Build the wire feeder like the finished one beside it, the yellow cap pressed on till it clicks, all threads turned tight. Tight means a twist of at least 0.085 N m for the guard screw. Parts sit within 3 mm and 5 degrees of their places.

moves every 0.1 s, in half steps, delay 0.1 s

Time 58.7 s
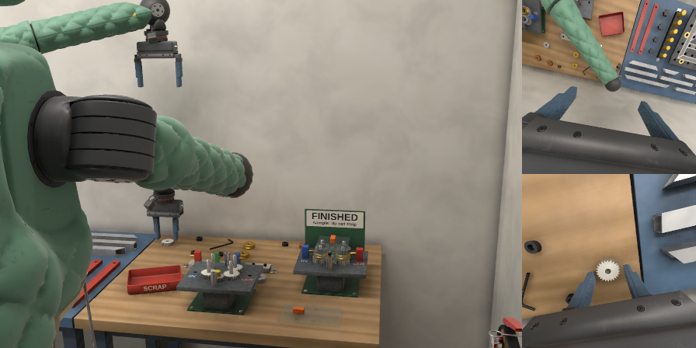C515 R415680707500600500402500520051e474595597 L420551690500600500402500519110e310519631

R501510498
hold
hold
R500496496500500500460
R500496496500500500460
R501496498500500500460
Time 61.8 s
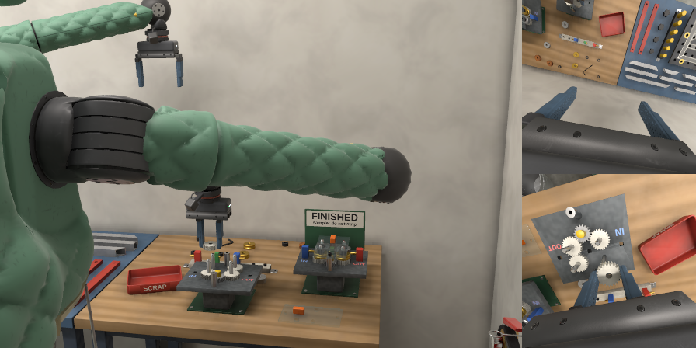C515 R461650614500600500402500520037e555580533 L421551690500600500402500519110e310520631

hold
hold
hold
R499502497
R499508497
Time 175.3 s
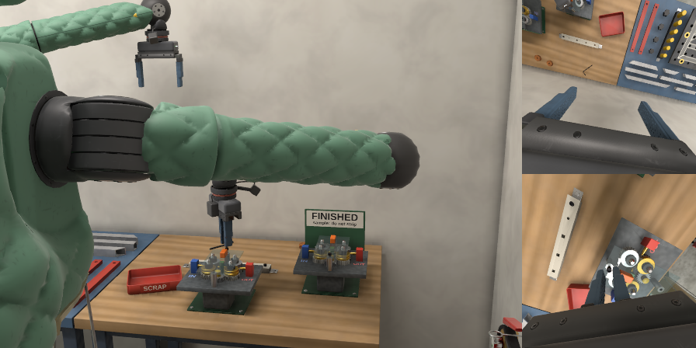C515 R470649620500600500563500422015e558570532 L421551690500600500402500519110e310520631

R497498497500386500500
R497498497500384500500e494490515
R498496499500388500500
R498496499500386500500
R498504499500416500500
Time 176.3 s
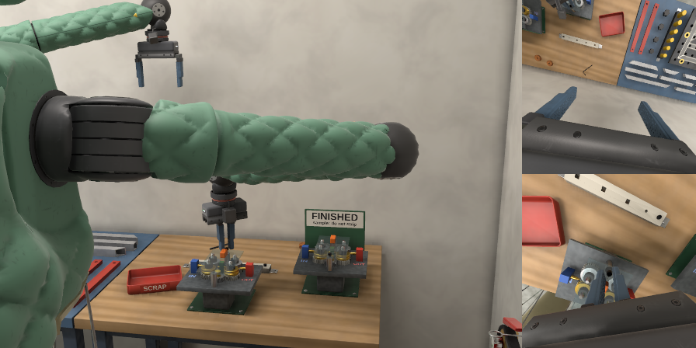C515 R470653620501600500591499541015e558567533 L421551690500600500402500519110e310520631

R498496499500500500485
hold
hold
hold
hold
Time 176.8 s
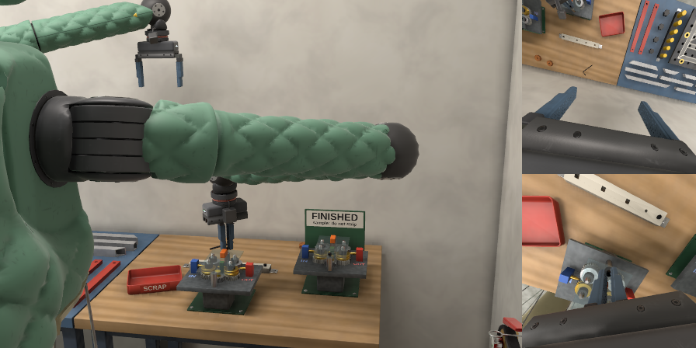C515 R470653620500600500591499541008e558567533 L421551690500600500402500519110e310520631

R496496498500528500500
R498496499502572501500
R498496499502604501500e497516503
R498496499502616501500
R498496499500616500500
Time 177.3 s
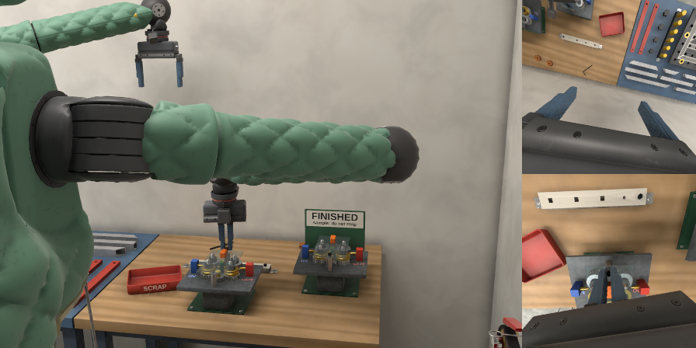C515 R470653620501600501598500479008e558570533 L420551690500600500402500519110e310520631

R498496499499616502500e494520504
R498496499502616501500
R498496499502616501500
R498496499502616501500e494518504
R498496499500616500500
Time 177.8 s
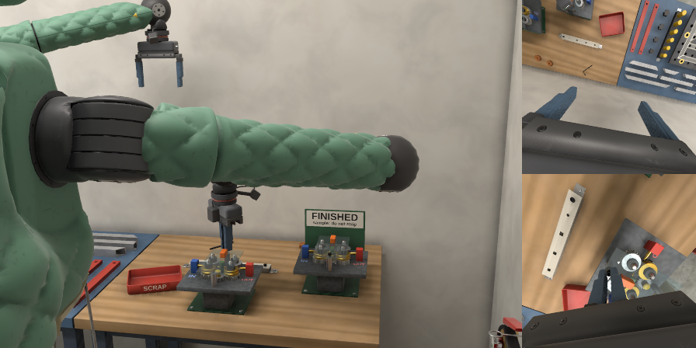C515 R470653620500600500532500405008e558574531 L421551690500600500402500519110e310520631

R498496499500616500500
R498496499500616500500e494520504
R499496497500614500500
R499496497502614501500
R499496497502616501500e492520503
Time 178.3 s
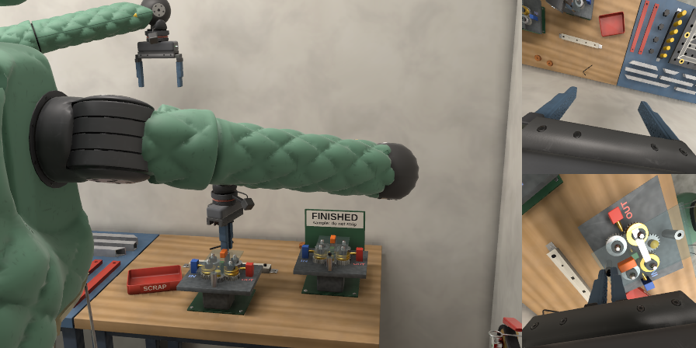C515 R470653620500600500435500424008e557578530 L420551690500600500402500519110e310520631

R497496497500614500500
R497496497500614500500
R497496497500614500500e491522505
R497496497500614500500
R497496497499614502500
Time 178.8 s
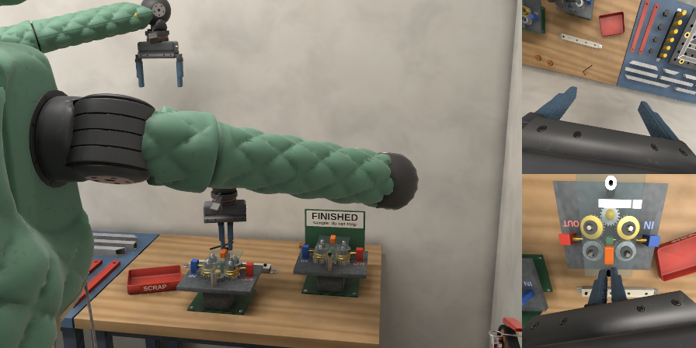C515 R470653620501600501401501516008e557582529 L421551690500600500402500519110e310519631

R497496497501612503500e492522503
R497496497500614500500
R497496497500612500500
R497496497500614500500e490522504
R497496497500614500500
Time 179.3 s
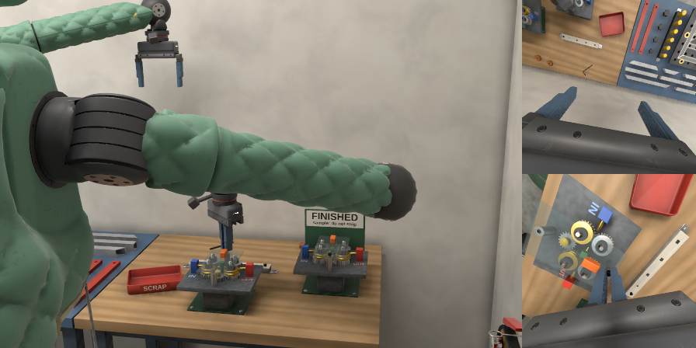C515 R470653620501600500463500593008e556587527 L421551690500600500402500519110e310520631

R496496498502612501500
R496496498502586501500e491520505
R496496498500540500500
hold
R496496498500500500500
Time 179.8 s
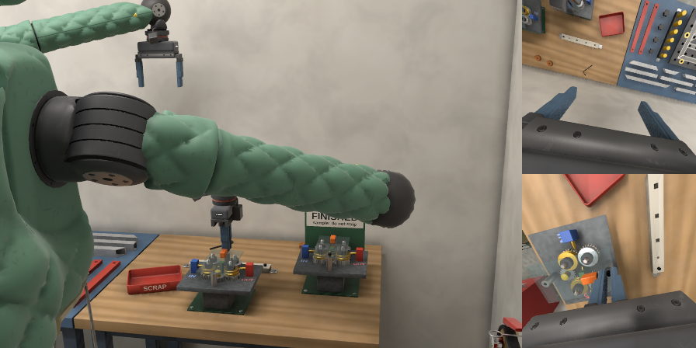C515 R470653620501600500521499598008e555590526 L421551690500600500402500519110e310520631

R499496497500500500510
R499496497500500500506
hold
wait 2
R496488498
R498476499
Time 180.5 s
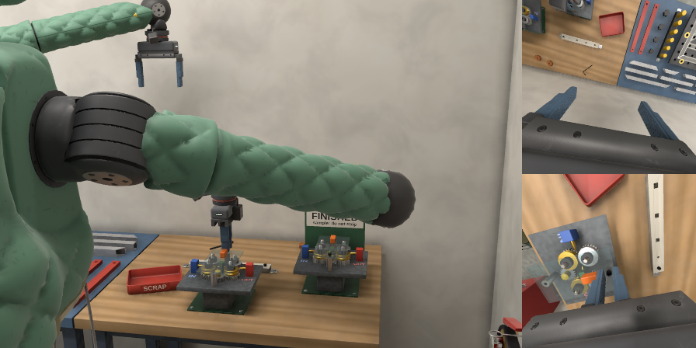C515 R470653619501600500521500598014e555590526 L421551690500600500402500519110e310520631

R498474499500472500500
R499484497500428500500
R497492497500396500500e498484514
R496496498500388500500e500480515
R498498499500386500500
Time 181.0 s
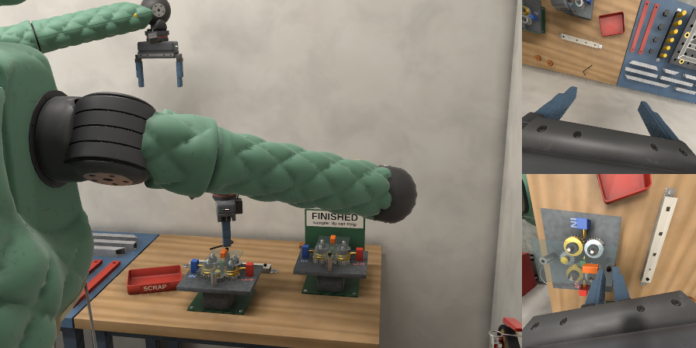C515 R470649619500600501468500595014e556585527 L420551690500600500402500519110e310520631

R498498499501384498500
R498496499501386498500
R496496498499386497500e498486516
R497496497498388499500
R496496498500386500500
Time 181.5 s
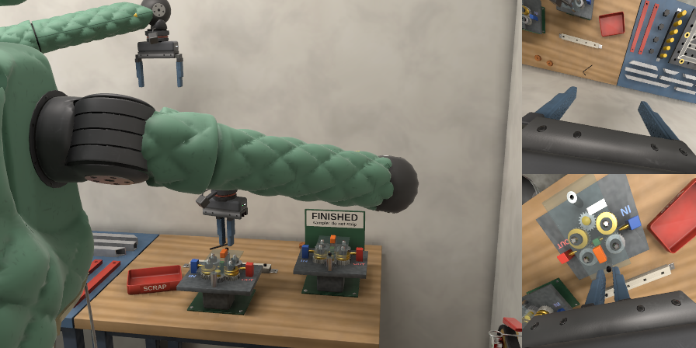C515 R470649620500600501402500522014e557581529 L421551690500600500402500519110e310520631

R497496497500386500500e497488514
R497496497501384498500
R498496499501384498500
R498498499498386499500e496488516
R498496499498386499500
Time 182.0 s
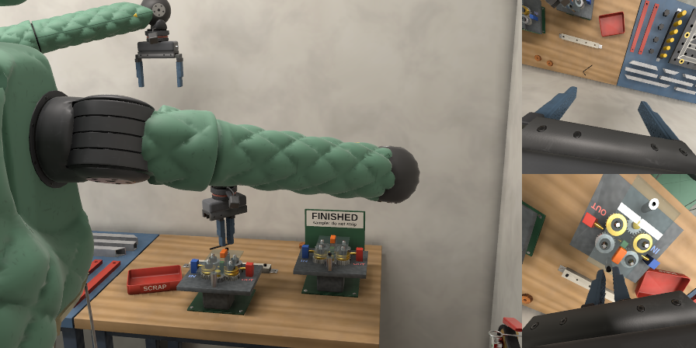C515 R470649620500600501431501427014e557577530 L421551690500600500402500519110e310520631

R496496498501386498500
R497498497501386498500e497490514
R499496497500386500500
R499496497500386500500
R496496498500386500500e497488514
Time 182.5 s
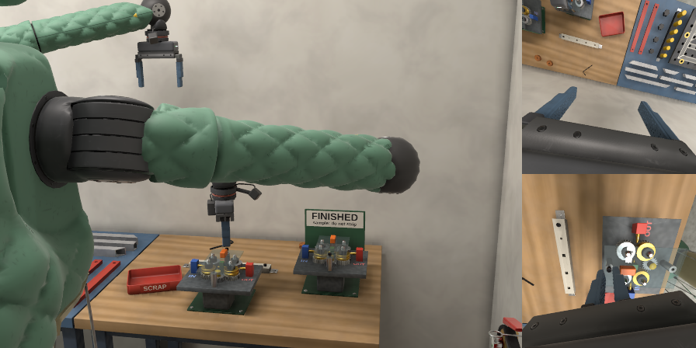C515 R470649620500600500527500404014e558573531 L420551690500600500402500519110e310520631

R496496498501386498500
R498496499501386498500
R499498497500386500500
R499498497500386500500e495490513
R497496497501386498500
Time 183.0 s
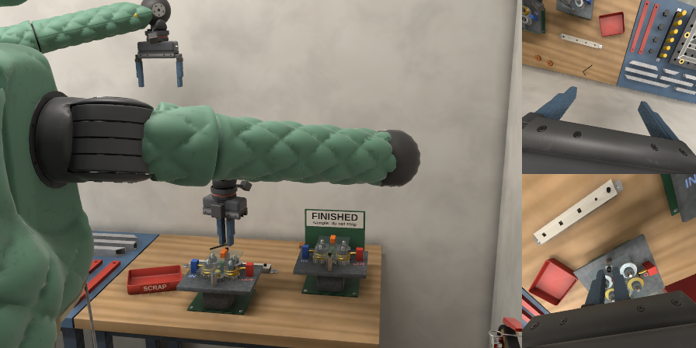C515 R470649620500600500596500473014e558569532 L420551690500600500402500519110e310520631

R497496497501386498500
R497506497500412500500
R498520499500458500500
R498520499e491504516
Re492502514
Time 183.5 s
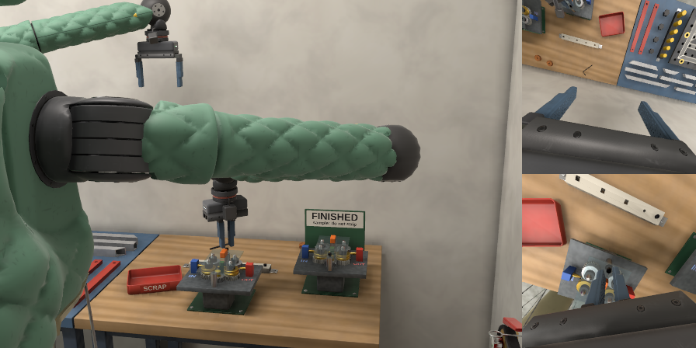C515 R470652619500600501591500541014e558569533 L420551690500600500402500519110e310520631

hold
R497498497
hold
hold
R498496499500500500486
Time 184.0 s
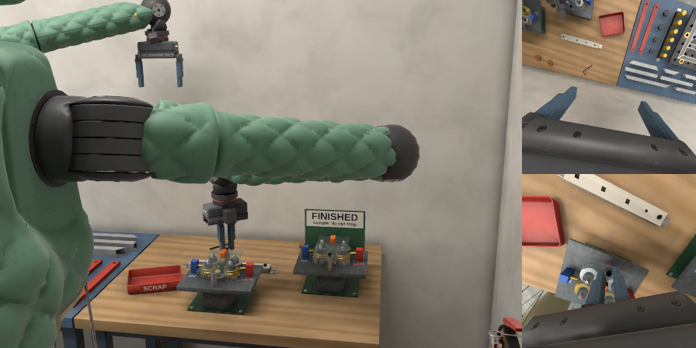C515 R470653619500600501591500541014e558568533 L420551690500600500402500519110e310519631

hold
hold
hold
R499496497500510500500
R499498497500550500500
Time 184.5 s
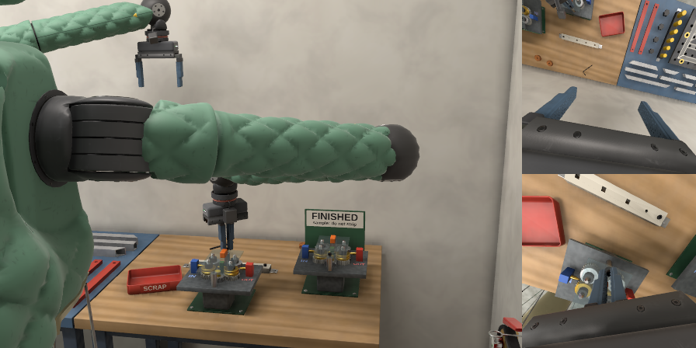C515 R470653620500600501592500539008e558568533 L420551690500600500402500519110e310519631

R498498499500592500500
R498498499500610500500
R496498498500614500500e492518510
R496498498500614500500
R496498498500616500500
